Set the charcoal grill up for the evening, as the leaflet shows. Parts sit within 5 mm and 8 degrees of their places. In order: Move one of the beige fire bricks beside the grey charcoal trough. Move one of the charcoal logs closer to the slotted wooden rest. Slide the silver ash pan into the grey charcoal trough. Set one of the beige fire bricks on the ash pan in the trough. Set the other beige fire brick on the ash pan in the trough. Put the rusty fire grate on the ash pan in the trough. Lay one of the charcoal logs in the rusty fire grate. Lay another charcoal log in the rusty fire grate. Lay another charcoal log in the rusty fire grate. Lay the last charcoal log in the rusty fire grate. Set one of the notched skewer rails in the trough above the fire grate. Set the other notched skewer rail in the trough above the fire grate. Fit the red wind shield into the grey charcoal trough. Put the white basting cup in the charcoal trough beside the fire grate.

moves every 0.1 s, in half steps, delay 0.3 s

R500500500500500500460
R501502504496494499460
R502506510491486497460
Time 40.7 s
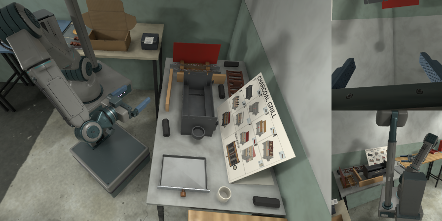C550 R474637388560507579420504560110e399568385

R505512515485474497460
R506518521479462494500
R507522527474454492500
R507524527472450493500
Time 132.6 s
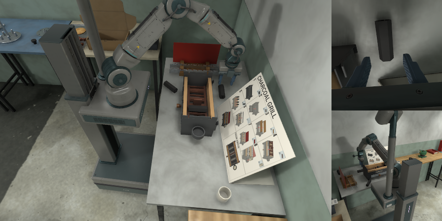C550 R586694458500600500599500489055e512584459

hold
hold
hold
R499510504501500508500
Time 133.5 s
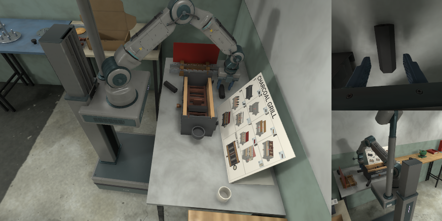C550 R586702460495600501599505489055e517591460

R500526502
R498516502
R500508502
hold
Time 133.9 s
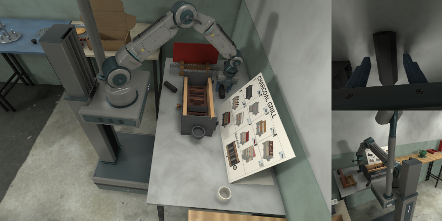C550 R585709461493600501599507489055e520596461

R500500500
R500500500500500500476
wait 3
R500498498
hold
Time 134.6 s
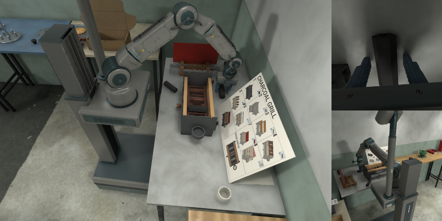C550 R585711462493600501599507489055e521597461

hold
hold
R500478500500500500494
R500450500
R500414500e467456500
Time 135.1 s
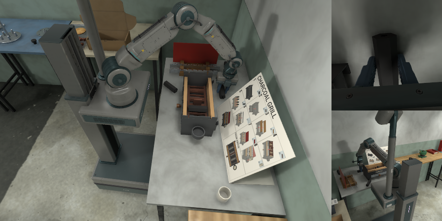C550 R585711461493600501599507489035e521597461

R498390500
R498374500500502500500
R496368499500506500500
R485370497500520500500
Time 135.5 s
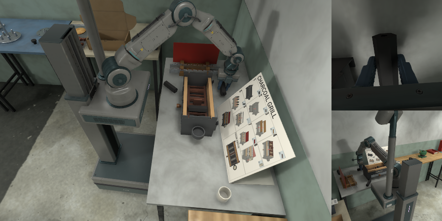C550 R585702461493600501599507489035e518592460

R471380495500534500500
R458410491500546500500e441448498
R449446489500554502500
R447476489500558502500
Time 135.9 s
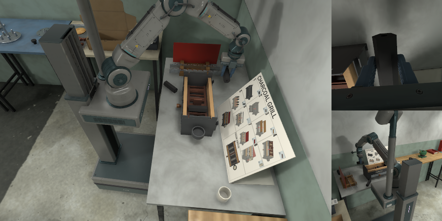C550 R584676461494600502598506483035e508580458

R449492489500560500500
R447496489500560500500
R447496489500560500500
R447496489500560500500
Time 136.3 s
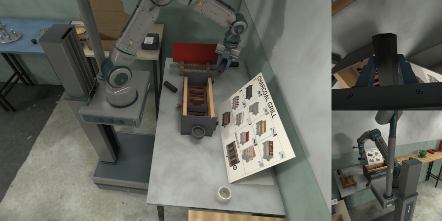C550 R574663459495600505586507450035e497570457

R447498489500560502500
R447498489500560502500
R449498487500558500500e452478494
R449500487500558500500
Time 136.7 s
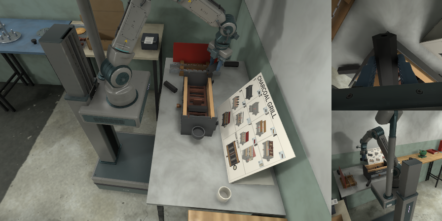C550 R564662457497600507558507419035e487564456

R449508489500558500500
R458540491500550500500
R466568492500538500500
R481570495500522502500
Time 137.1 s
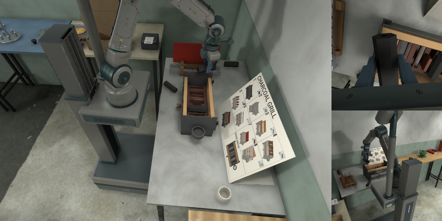C550 R553662455500600508519508402035e477560455

R491552497500510502500
R498526498
hold
hold
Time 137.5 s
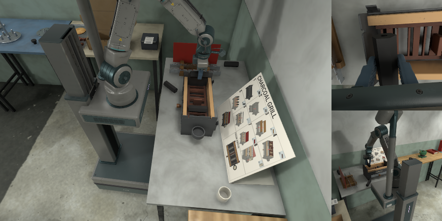C550 R546673454502600508491508401035e477560456

hold
R502516500
R504534499
R502556500
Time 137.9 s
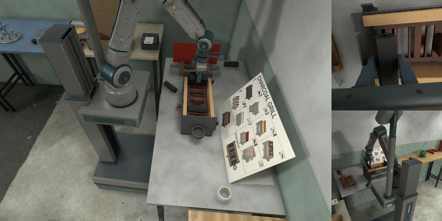C550 R546676453501600508490508401035e479561457

R500564500e541526523
R498562498
R500550500
R500534500
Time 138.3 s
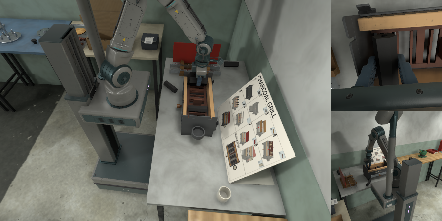C550 R546685453501600508490508401035e483563459

R500522500
hold
hold
R500500498
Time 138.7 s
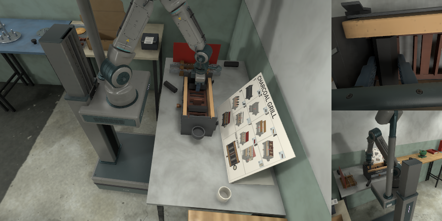C550 R547694453501600508490508401035e490568462

hold
R500502498500500500510
R500502498500500500508
R500502498
hold
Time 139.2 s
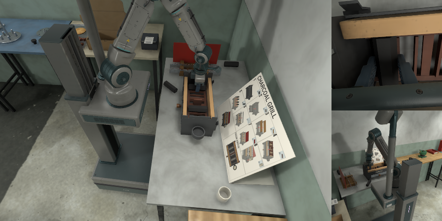C550 R546695453502600508490508401035e491569462

R500498500
R500476500
R500448500
R500412502
R502388502
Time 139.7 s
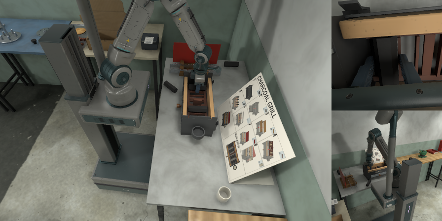C550 R546695453501600508490508401043e491568462

R505372507500492500500
R510372512498482500511
R523398526496466503500e470488489
R535432539494452503500e502506514
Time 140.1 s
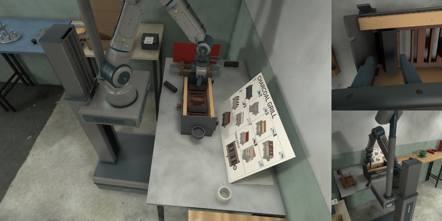C550 R547679454502600508490508401043e481562458

R541472548495442505500e530518531
R543500547494438503500e543524535
R540518546496438503500e547530536
R541522548496440503500
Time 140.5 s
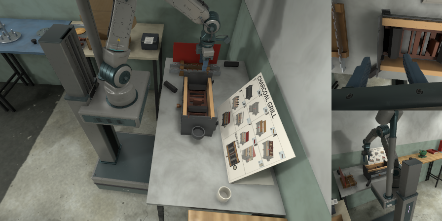C550 R550658458499600506512506401054e473558454

R540522546494440503500
R542520545494440503500
R542522545496440503500
R542522545496440503500
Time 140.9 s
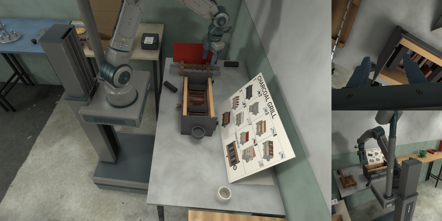C550 R559659468495600502552504415054e482564461

R542520545496440503500
R542520545494440503500
R542522545496440501500
R542522545496440501500e533540527
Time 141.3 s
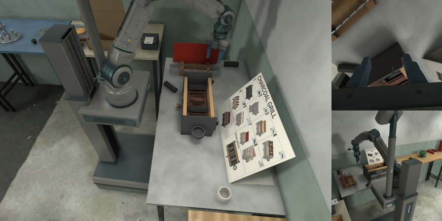C550 R568664477494600495583503444054e491571467

R542520545496440499500
R543520547495440497500
R545520547497440496500
R546520545497440496500
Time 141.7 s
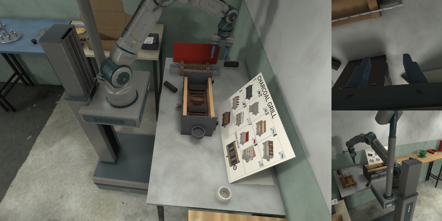C550 R576668486496599490599503483054e499579471

R547522547497442494500
R545522549497442494500
R545520549497440494500
R545520547497440494500
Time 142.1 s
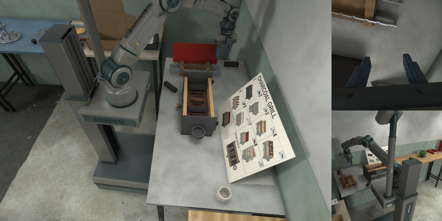C550 R586672496503599486597501526054e505587475

R545520549499440494500
R545520549499440494500
R545520549497440494500
R544522551497440494500e525554514
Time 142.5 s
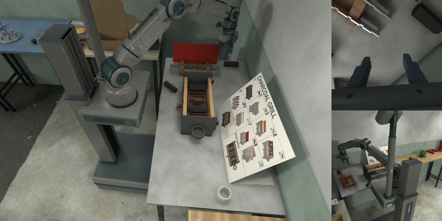C550 R595676505512598486578499563054e511595478

R544526551497440494500e526560512
R543534549499442494500e528566509
R537560540499450496500
R528582530499462496500
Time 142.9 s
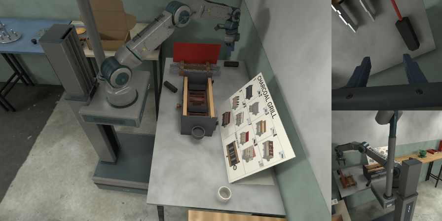C550 R604680515520598491545499589054e517605479

R515578518500478498500
R505554507
R502526500
R500510500
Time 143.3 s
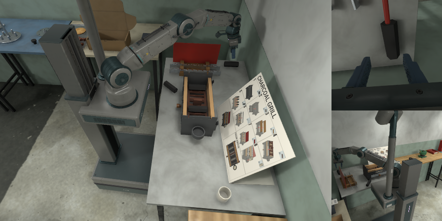C550 R612692524525597498511499599054e522620481

hold
hold
R502508502508500499500
R505518503514500498500
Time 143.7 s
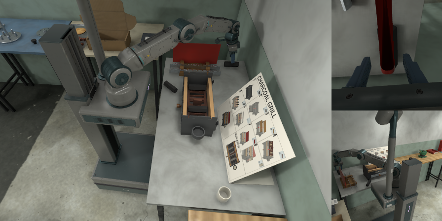C550 R613699525526597499507499600054e523625481

R505528503512500498500
R505534505508500499500
R503536504
R504532501
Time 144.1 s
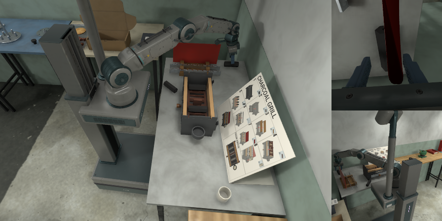C550 R613701525526596503507495600054e524623480

R502524500
R500516500
R500508500
hold
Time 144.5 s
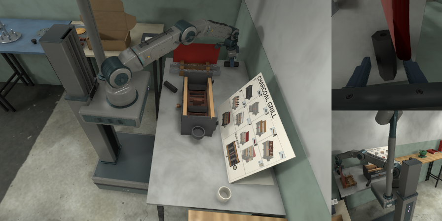C550 R614708526527596507507491599054e525627480

hold
R500500498500498500476
hold
R500500500500500500500
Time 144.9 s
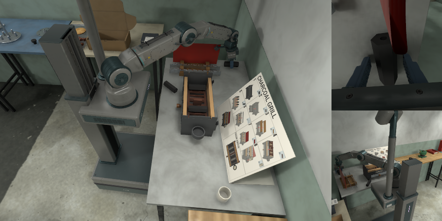C550 R614710526527596507507491599054e525629480

hold
hold
R500500498500500500494
hold
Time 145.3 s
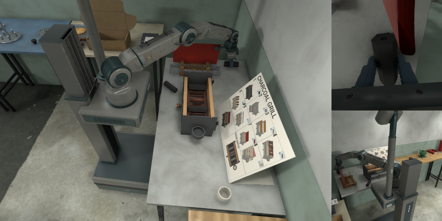C550 R614710526527596507506491599035e525628480

hold
R500500500
R500496500
R500476500
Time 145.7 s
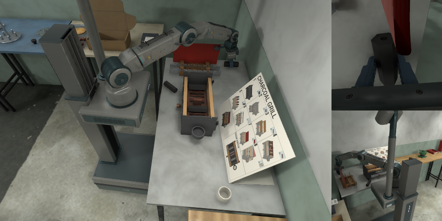C550 R614710526527596507507491599035e525628480

R500450500
R498416500
R497392496500502500500
R492374487500512500500
R486374476500522500500
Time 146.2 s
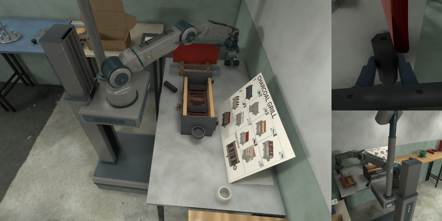C550 R614706526527596507507491599035e525626479

R473392460500538500500
R464420447500550500500e453412498
R459452438498558500500
R456474437498560502500
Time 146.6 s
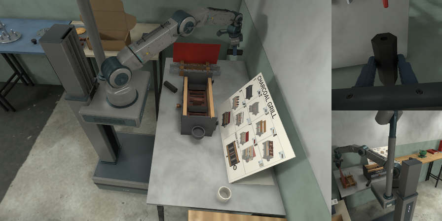C550 R612682524528596505514491599035e521612477

R456490437498560502500
R456492437500560500500
R454492437500560500500
R454490437500560500500
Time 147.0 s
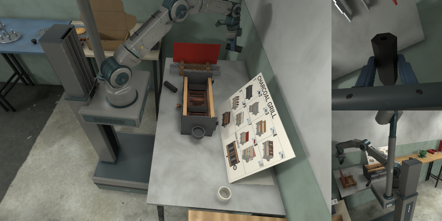C550 R604671512527596495550491586035e512596477

R454490437498560500500
R453492439498558500500
R453492441500558500500
R455492439500560502500e476478500
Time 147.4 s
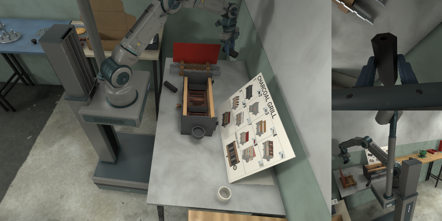C550 R595669499522596485581490558035e505587476

R455490439500560502500e478480500
R453492441500560500500
R453490441498560500500
R453490439498560502500
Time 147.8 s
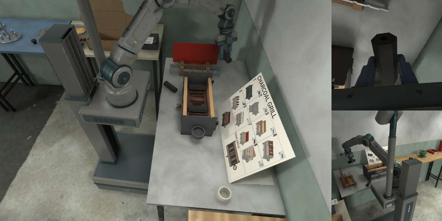C550 R586668487514596477598491520035e499581476

R455490441500558502500
R453492441500558500500
R453492441500560500500
R452492444500560500500e484484489
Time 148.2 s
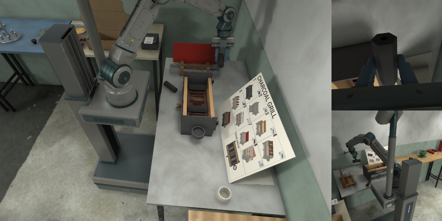C550 R576666475503596473597491478035e495577475

R453490443500560500500e484486489
R454490445500558500500
R453490443500558502500
R455492443498558502500
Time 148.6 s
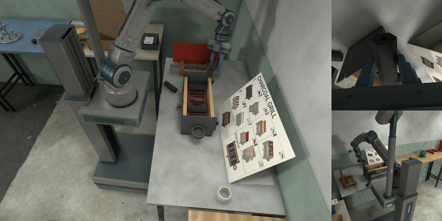C550 R567665464491597475580492440035e491573471

R455492443498560500500
R454492445500560500500
R454494445500560500500
R458504446500558502500e493488485
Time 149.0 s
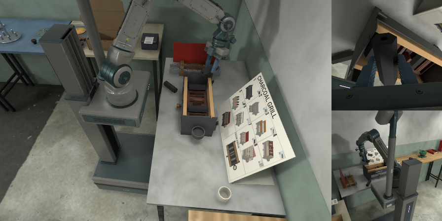C550 R557663452482596481549492413035e488570468

R464536456500548502500e510502498
R472566466500538500500
R484568478498522500500
R494550491
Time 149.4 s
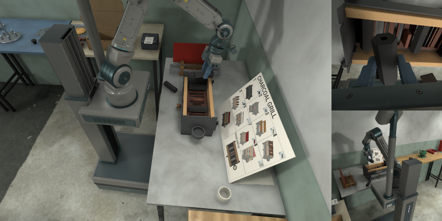C550 R548662441475596491508492401035e486566463

R500526498
hold
hold
hold
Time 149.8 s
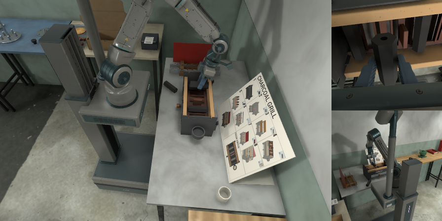C550 R544674436473596495490492401035e491569464

R500500500502502498500
R500506498
R499524496502500498500
R500542498
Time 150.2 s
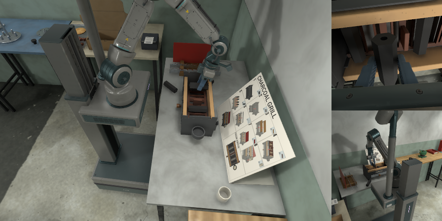C550 R544676436474596495491492401035e491570465

R502558500
R500562500
R500556500e529530515
R500542500
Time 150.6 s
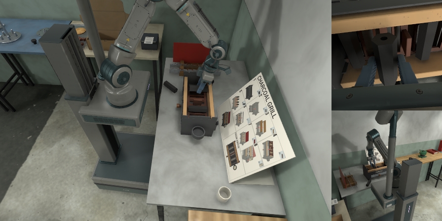C550 R544682436475597496490493401035e493571465

R500528500
R500518498
R500510498
R500504500
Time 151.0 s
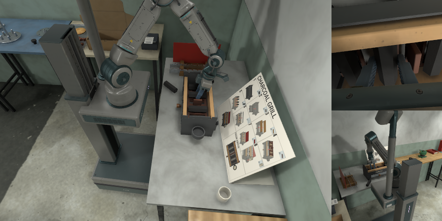C550 R544692436475597496490493401035e499577467

hold
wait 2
R500498500500500500510
R500498500500500500508
R500494500
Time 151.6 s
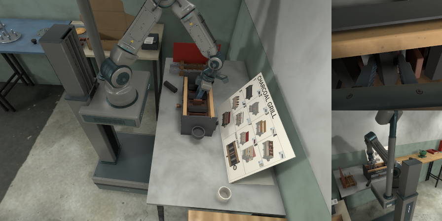C550 R544694436475597496490493401035e501578467

R500476500
R498452502500502498500
R493420507500504498500
R485398517499510496500
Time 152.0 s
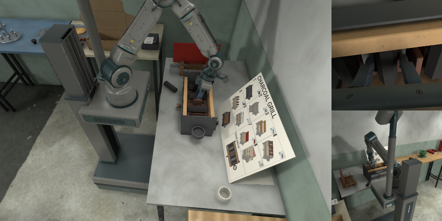C550 R544693436475597496490493401043e501578467

R464400539499522492500e404438484
R442418561498534488511e385438484
R423446581498542486500e375442473
R416468588499548484500e378448454
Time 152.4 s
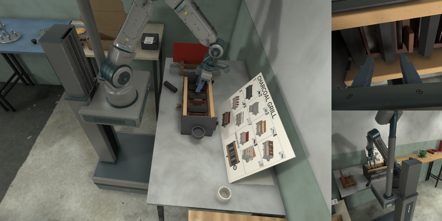C550 R542676438477597497485493401043e491570465

R414486588499550484500e393456432
R416496588497550484500e417462407
R419520585497548484500e448478426
R427548580497544484500
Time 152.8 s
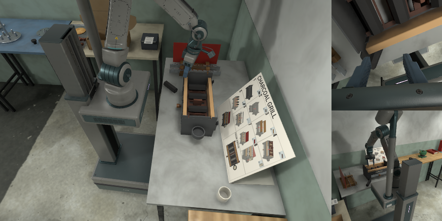C550 R527666455487599501455495411054e466558459

R444582563498534488500
R463606543499524492500
R483614519
R496610503
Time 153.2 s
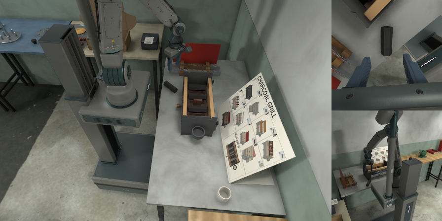C550 R511673472498600501430500429054e454553447

R501586496502502500500
R501558496
R500526498
R500508500
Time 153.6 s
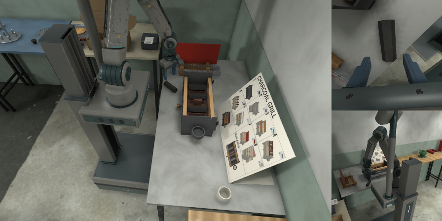C550 R508695475501600500424501435054e461560468

hold
hold
hold
hold
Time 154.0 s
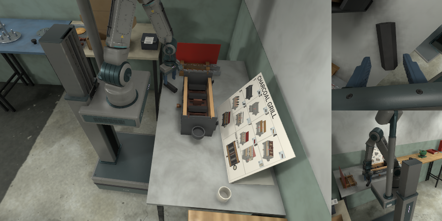C550 R508700475501600501424501435054e468563472

R503510495495498505500
R505520491490498510500
R506532489492498510500
R506536489495500505500
R504536489
R501530494
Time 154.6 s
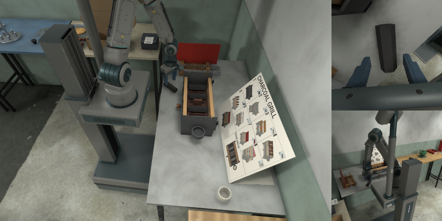C550 R509702474498600498425497434054e469566476

R500524498
R502516498
R502508498
hold
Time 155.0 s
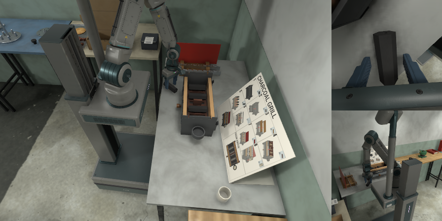C550 R510709473495600495425493435054e476571480

hold
R500500500500500500476
hold
hold
